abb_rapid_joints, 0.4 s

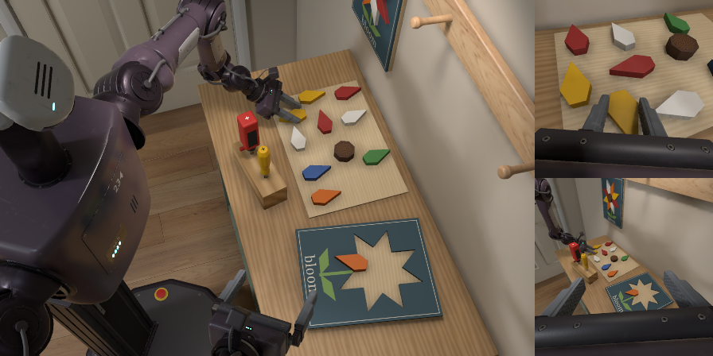R joints 49 62 -27 127 -56 24 -110, 424 -52 487, 14 91 -39, 99 -10 14, 110. L joints 40 79 -142 67 59 -6 -67, 291 637 31, 78 11 -62, 14 -99 0, 41. Torso joints 839. Base. Camera 525 -348 1340, -17 49 -86, 96 26 -4
T_ROB_R: MoveAbsJ [49.1,62.3,-27.1,126.9,-55.8,24.4,-109.5], vmax, fine, tool0;
T_ROB_R: g_MoveTo 110.0;
T_ROB_L: MoveAbsJ [40.4,78.6,-141.7,66.8,59.3,-6.2,-66.9], vmax, fine, tool0;
T_ROB_L: g_MoveTo 40.7;
Set_torso [839.2];
Set_base [0.0,0.0,0.0];

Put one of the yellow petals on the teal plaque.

T_ROB_R: MoveAbsJ [49.0,62.4,-27.0,127.0,-55.8,24.5,-109.5], vmax, fine, tool0;
T_ROB_L: MoveAbsJ [44.8,83.5,-141.3,72.1,56.4,-3.0,-70.9], vmax, fine, tool0;
T_ROB_L: g_MoveTo 30.9;
Set_base [0.1,0.0,0.0];
